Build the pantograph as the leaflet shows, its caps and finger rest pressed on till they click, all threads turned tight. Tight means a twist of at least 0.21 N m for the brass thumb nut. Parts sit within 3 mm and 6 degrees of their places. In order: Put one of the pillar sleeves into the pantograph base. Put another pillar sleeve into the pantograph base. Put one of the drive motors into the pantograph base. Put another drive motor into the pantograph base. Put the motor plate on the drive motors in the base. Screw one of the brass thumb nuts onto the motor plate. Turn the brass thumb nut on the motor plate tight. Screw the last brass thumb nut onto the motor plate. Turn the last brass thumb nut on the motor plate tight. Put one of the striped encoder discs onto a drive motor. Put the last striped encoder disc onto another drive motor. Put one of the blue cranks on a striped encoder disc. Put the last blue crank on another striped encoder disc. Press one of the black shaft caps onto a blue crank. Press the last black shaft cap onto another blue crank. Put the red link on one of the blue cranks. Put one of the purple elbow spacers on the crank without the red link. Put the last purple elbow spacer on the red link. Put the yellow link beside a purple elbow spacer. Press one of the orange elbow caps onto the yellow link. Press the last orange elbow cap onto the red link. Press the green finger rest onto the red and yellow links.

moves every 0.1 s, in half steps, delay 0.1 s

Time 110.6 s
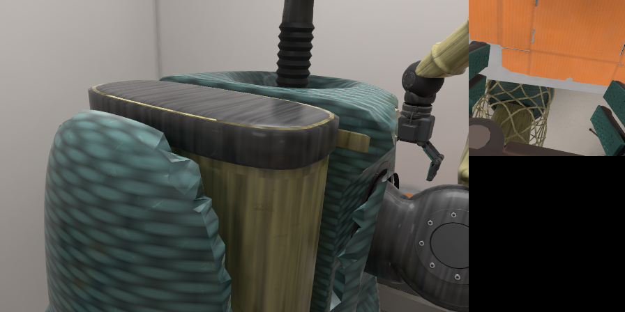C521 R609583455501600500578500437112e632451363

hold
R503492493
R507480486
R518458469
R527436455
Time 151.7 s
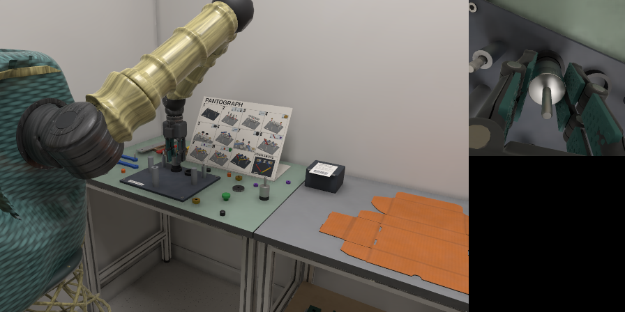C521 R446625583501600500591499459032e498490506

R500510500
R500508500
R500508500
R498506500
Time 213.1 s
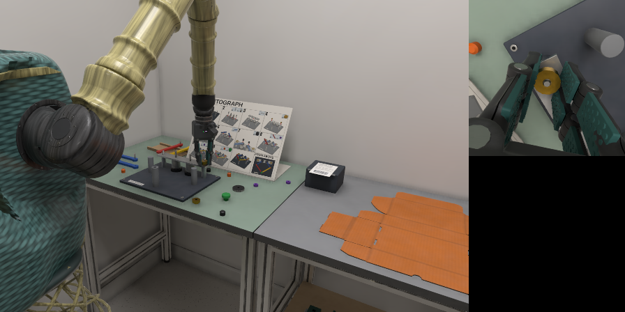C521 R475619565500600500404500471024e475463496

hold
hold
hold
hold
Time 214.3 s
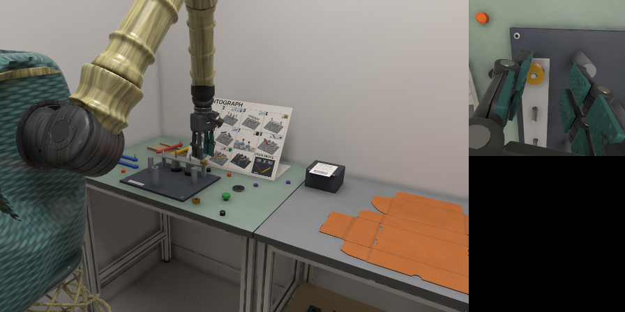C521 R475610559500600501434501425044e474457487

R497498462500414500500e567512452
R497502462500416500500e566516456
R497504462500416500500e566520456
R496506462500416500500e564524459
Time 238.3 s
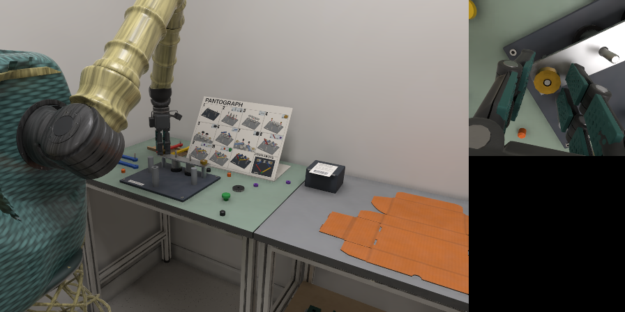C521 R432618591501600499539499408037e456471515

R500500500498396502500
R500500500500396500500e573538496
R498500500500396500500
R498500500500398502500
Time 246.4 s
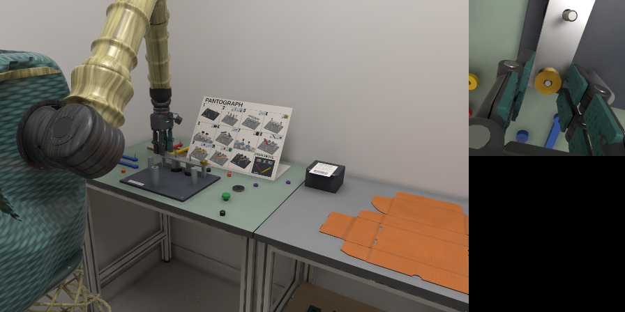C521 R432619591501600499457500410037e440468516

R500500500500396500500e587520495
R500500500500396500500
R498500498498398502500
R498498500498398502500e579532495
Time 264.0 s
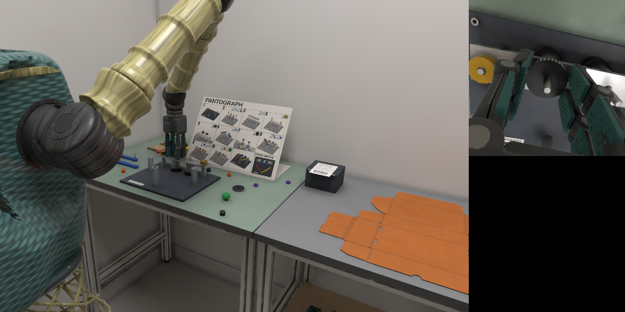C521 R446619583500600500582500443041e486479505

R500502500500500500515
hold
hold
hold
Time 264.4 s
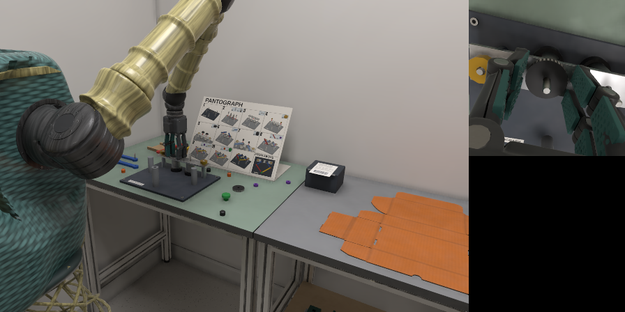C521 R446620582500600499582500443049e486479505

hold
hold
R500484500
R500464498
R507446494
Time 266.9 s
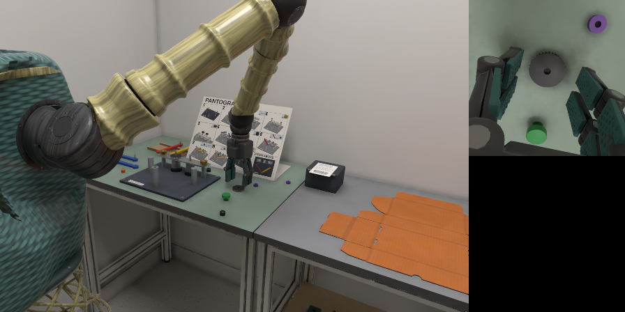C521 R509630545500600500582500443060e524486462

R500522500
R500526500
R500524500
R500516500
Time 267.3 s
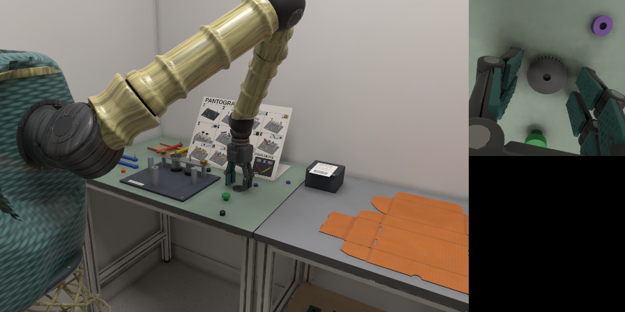C521 R509635545500600500582500443060e524488465

hold
hold
R500498498500502500460
R500500500500502500460
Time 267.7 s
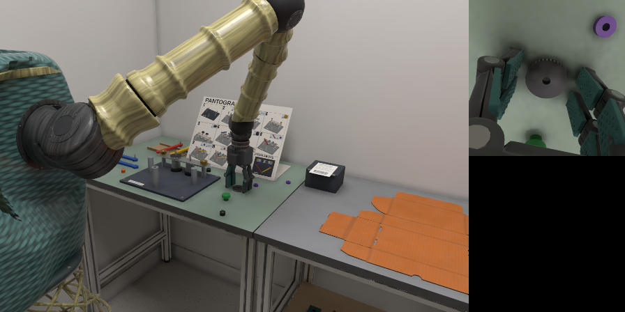C521 R509636545500600500582500442060e524489466

R498500500500500500460
R498498500500500500460
R500498500500500500490
R500500500500500500490
R498500500500500500490
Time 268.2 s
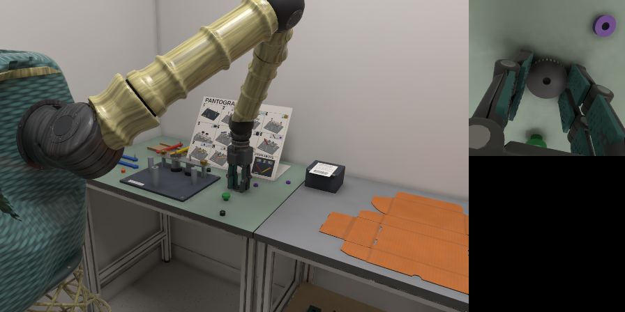C521 R509636545500600500581500442040e524488466

hold
hold
hold
hold
R500480500e503494485
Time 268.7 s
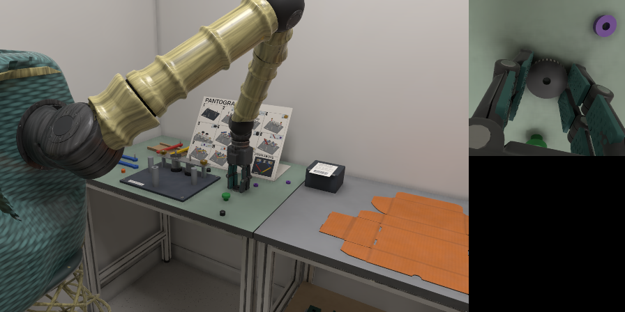C521 R509636545500600500581500442040e524488466

R495458503500498500500e499484476
R469434517500496500500e484470485
R440420534500494500500e470462503
R417420552500494498500e458460524
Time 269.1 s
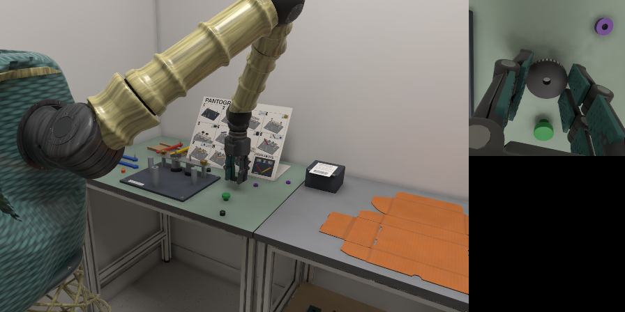C521 R505625547500600500583500444040e523485463

R405432558498494500500e454468541
R399440562498492502500e452472550
R398446564500492502500e452476552
R396450565500492502500e449480555
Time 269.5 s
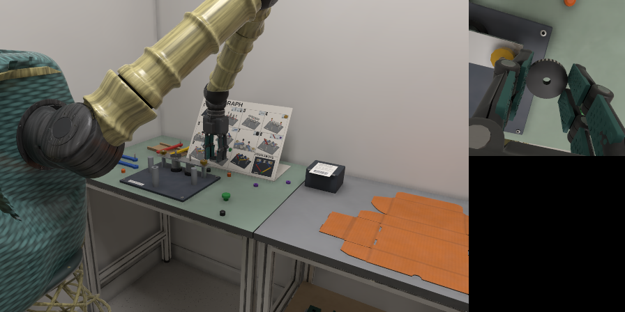C521 R484611560500600499586499448040e513477471

R397458560500492500500e447486557
R415482550500494502500
R439510536500496502500
R470530521
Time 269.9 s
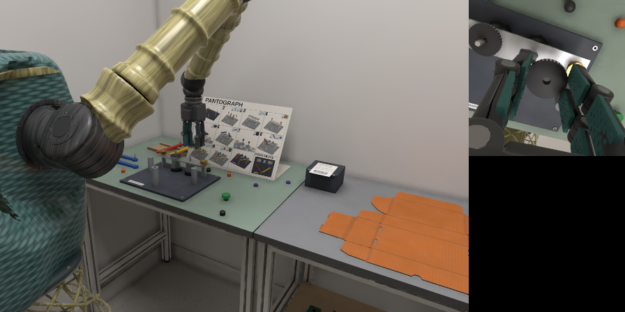C521 R464604572500600499588499452040e502473483

R491536506
R500524498
R502508498
R500500500500498500500
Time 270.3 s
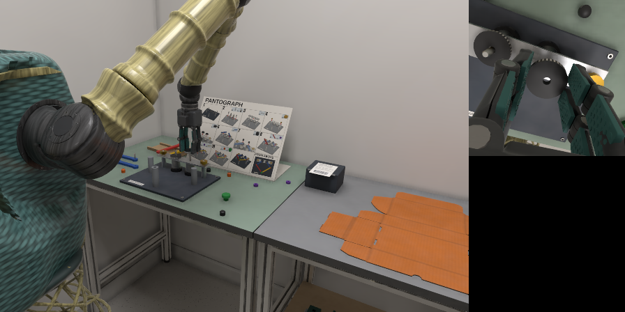C521 R462610573500600499588500453040e499475489

hold
hold
hold
R500502500
R500506500
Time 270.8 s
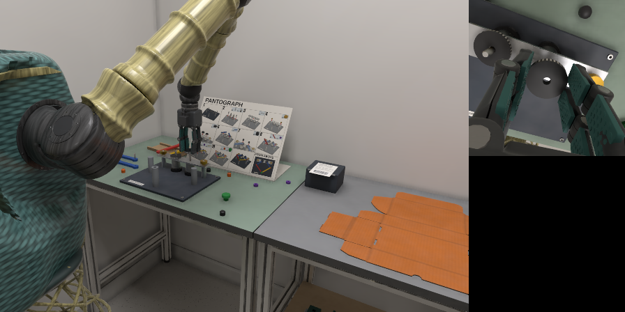C521 R462610574500600499589500454040e499475490

R500510500
R498510500
R498510500e503508505
R500510500e505508505
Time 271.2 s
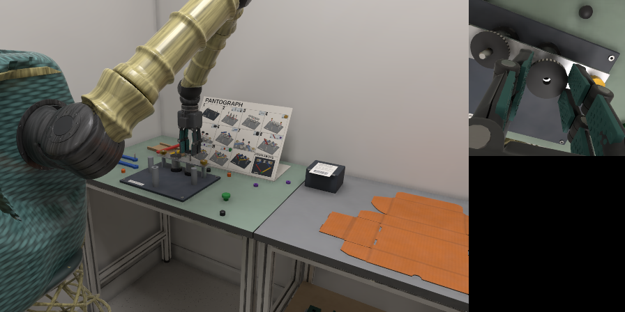C521 R462612574500600499589500454040e499476491

R500512500e503506505
R500512500
R500510500
R500510500
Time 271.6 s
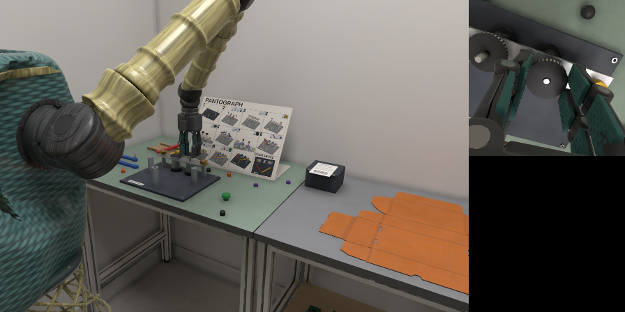C521 R462615574500600499589500454040e499478492

R500510500
R498510500
R498510500
R500512500
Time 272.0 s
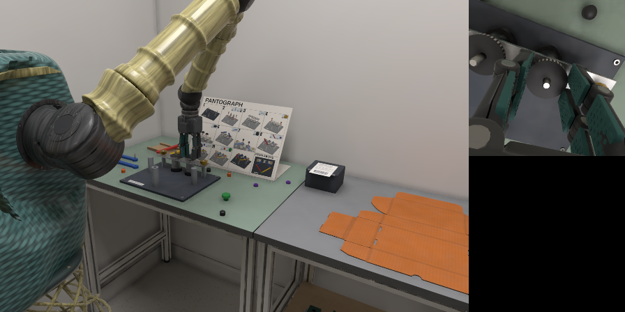C521 R462617574500600499589500454040e499478493

R500512500
R500510500
R500506498
R500500500
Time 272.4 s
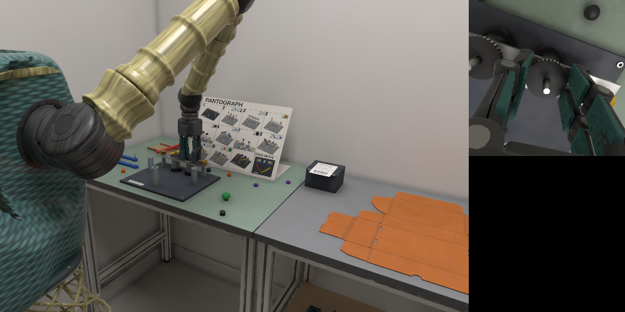C521 R462619574500600499589500454040e499479495

hold
hold
hold
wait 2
R498500498500500500516
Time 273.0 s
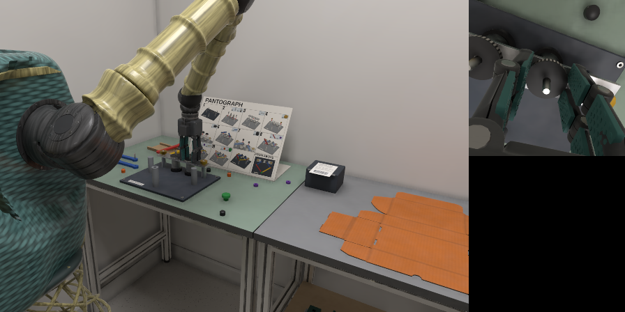C521 R462619574500600499589500454040e499479495

hold
R500500500
hold
hold
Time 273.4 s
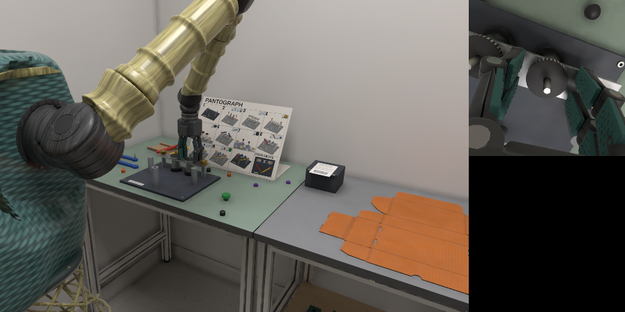C521 R461619574500600499589500454057e499479495

hold
R498482500
R498464500
R491448504500492500500
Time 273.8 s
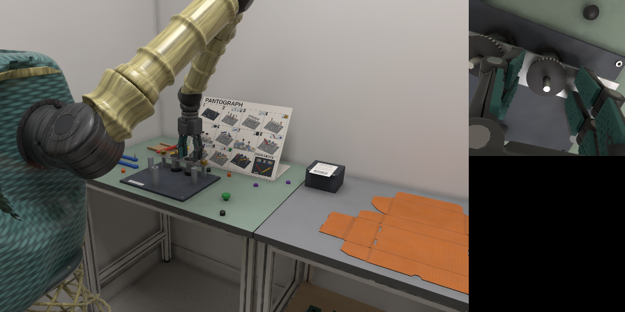C521 R462617574500600499589500454057e499479494

R476442514500480500478e500486484
R448454532500464500500e492502510
R421476549500450500500e481518541
R405500558500442500500e468530567
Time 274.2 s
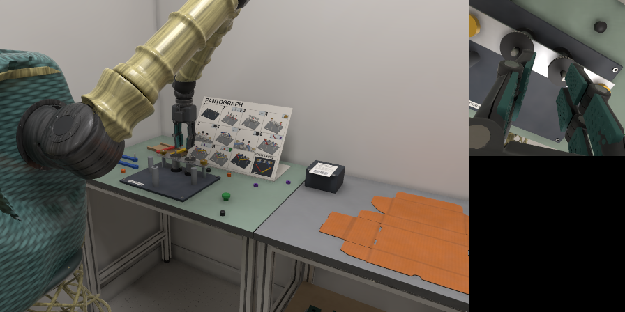C521 R454607578500600499596500472034e498476492

R399514562500442500500e462538576
R397522562500442500500e456546580
R399522562502442500500e456548576
R399522562502442502500e453548574
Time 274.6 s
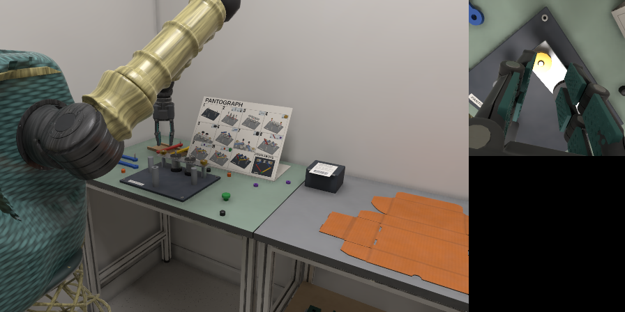C521 R435609590501600498599499510035e489484508

R399522562500442502500e449552573
R399524562502442500500e446556570
R399524560502442500500
R399526560502440502500
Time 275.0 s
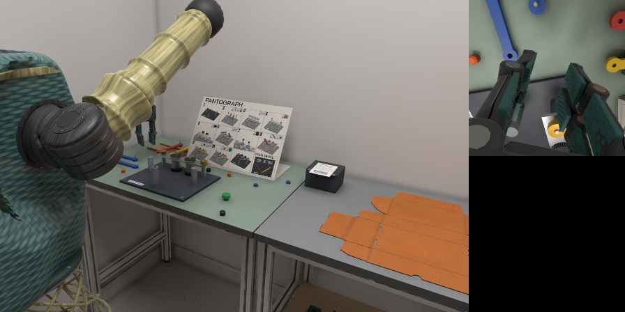C521 R410614605501600499583499556035e478495524

R401532559502442502500e438564561
R412546555502452502500e441568556
R432556544502466500500e447564547
R460552523502482500500
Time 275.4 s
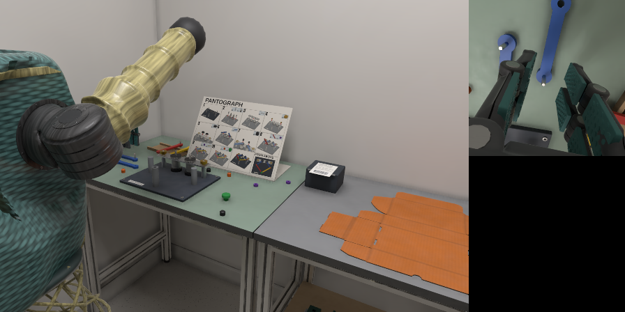C521 R390622617501600499555500584035e464509537

R485540507
R498520502502500502500
hold
hold
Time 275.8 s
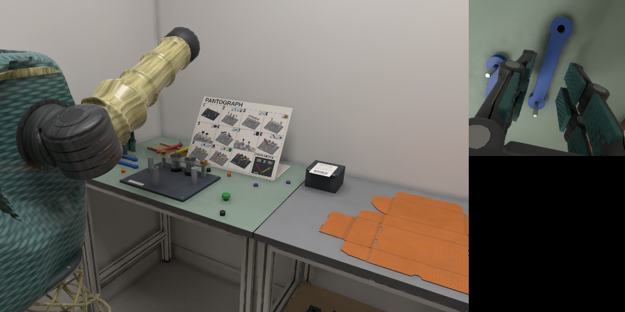C521 R387629619501600499551500586035e459516542

hold
R500506500
R498512500
R498522500
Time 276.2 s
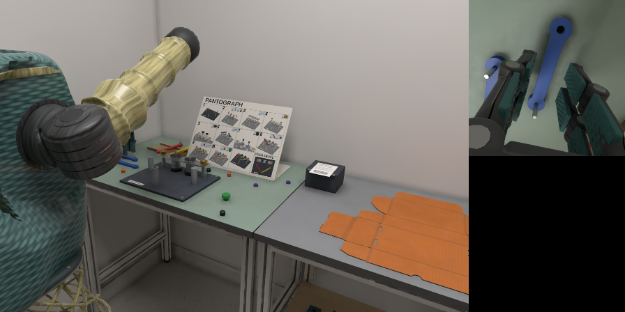C521 R386630619501600500551500586035e459516542

R500526500
R500522500
R500514500
R500508500
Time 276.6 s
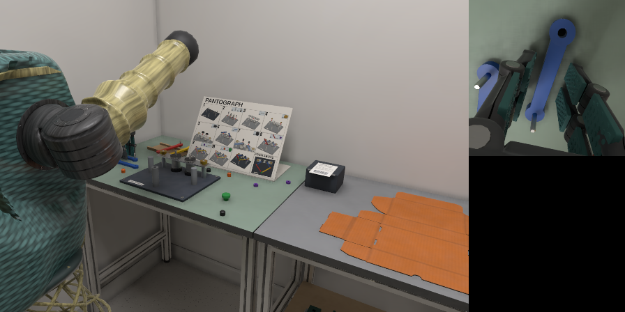C521 R386635619501600500551500586035e458519543

hold
hold
R500500500500500500466
hold
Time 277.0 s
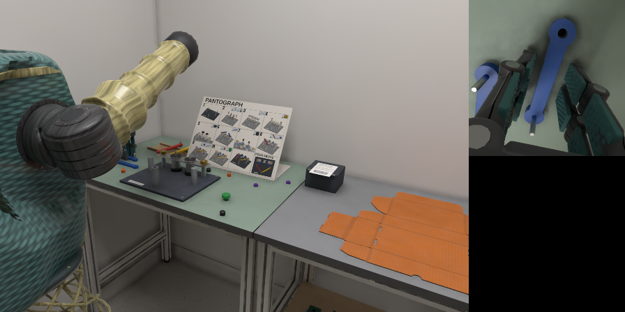C521 R386636620501600500551500586035e458519543

hold
hold
hold
hold
R500482498
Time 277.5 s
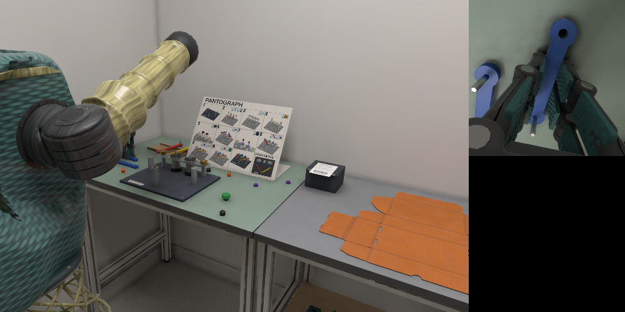C521 R386636620501600500551500586015e458519543

R503462495500506500500e510478490
R519446483500530500500e520458479
R535442472500556500500e524436468
R547446463500572500500e524426460
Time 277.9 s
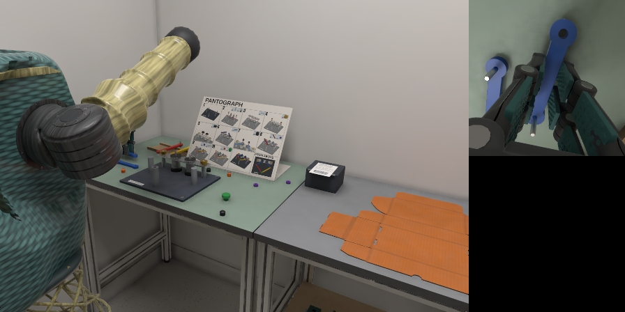C521 R387631619501600500555499584015e460514541

R553454455498582500500e525424455
R557462452498584500500e522428454
R559464452498586500500e518426451
R558466450498586500500e513428450
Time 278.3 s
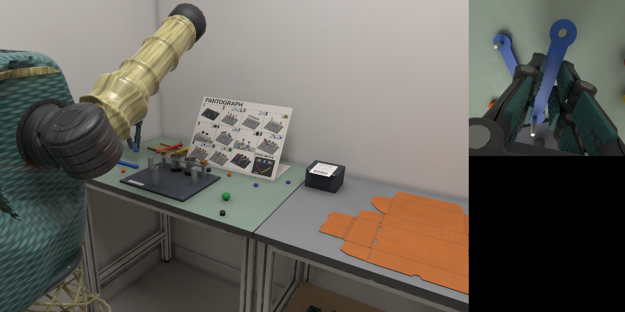C521 R399619609500600500594499535015e465498531

R560466449498586498500e508428447
R560470449498586498500e502430446
R561470451500586500500e498432445
R561468451500586500500e495432444
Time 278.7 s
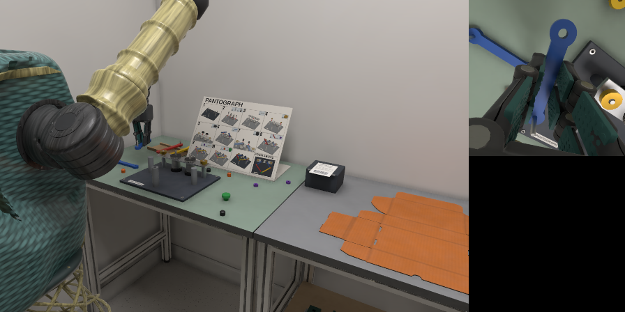C521 R412612598500600500596500471015e467482520

R558468450498586500500e490436445
R558472450498584500500e486440446
R558480450500582498500e482446449
R553496455500564498500e485462462
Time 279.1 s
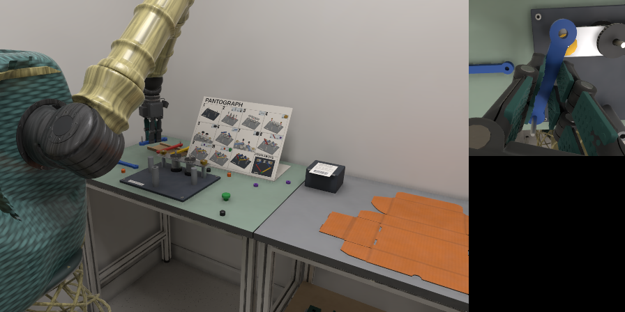C521 R423606588499600500565501424015e466467507

R543512464498544500500
R524526480498522500500
R509532494
R500522500
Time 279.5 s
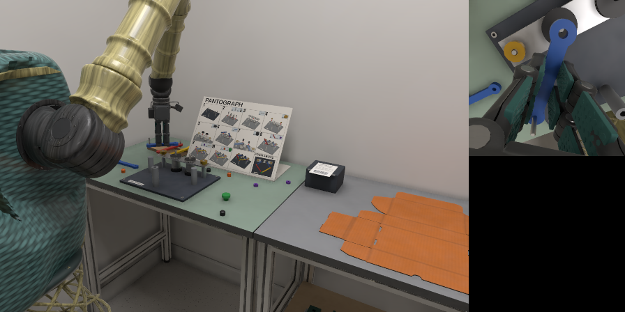C521 R434608579499600500526500404015e464462502

hold
hold
hold
R498500500
